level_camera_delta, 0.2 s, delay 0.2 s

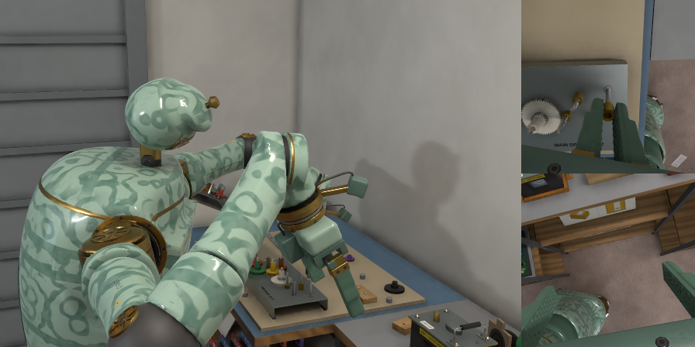R 105 364 793, 39 91 14, 34 0 -94, 110. L 121 572 1342, 0 100 0, 10 0 -100, 12. Base. Camera 680, 0 24 97, 100 0 0

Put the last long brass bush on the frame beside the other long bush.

R500500500 L501511500500500500489 B500500500
